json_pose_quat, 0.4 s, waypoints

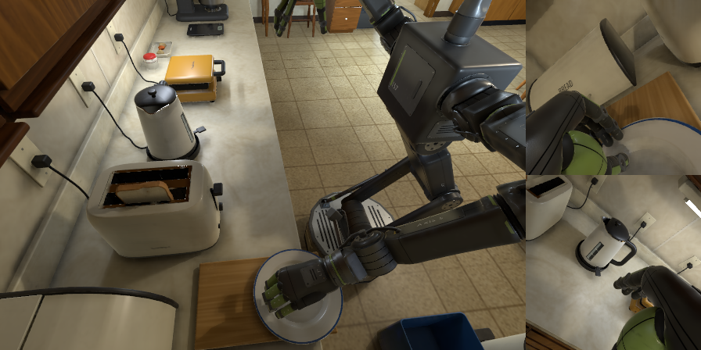R 424 -54 372, 0 0 -100, 100 0 0, 96, tips 15 -12 123, 21 106 124, 4 106 125, -13 107 122, -28 104 102. L 549 492 52, 39 6 -92, -90 -17 -40, 15, tips 15 -32 125, 21 -62 126, 4 -62 125, -12 -62 121, -27 -64 109. Camera 599 645 636, -7 -64 -77, -99 10 1
{"right": {"position": [0.424, -0.054, 0.372], "rotation": [0.000, -0.707, -0.707, 0.001], "gripper": 0.096, "thumb": [0.015, -0.012, 0.123], "index": [0.021, 0.106, 0.124], "middle": [0.004, 0.106, 0.125], "ring": [-0.013, 0.107, 0.122], "little": [-0.028, 0.104, 0.102]}, "left": {"position": [0.549, 0.492, 0.052], "rotation": [0.152, -0.751, 0.628, -0.136], "gripper": 0.015, "thumb": [0.015, -0.032, 0.125], "index": [0.021, -0.062, 0.126], "middle": [0.004, -0.062, 0.125], "ring": [-0.012, -0.062, 0.121], "little": [-0.027, -0.064, 0.109]}}

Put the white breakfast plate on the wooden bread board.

{"right": {"rotation": [0.001, -0.707, -0.707, 0.000]}, "left": {"position": [0.551, 0.492, 0.050], "rotation": [0.153, -0.751, 0.628, -0.135], "middle": [0.004, -0.061, 0.125]}}
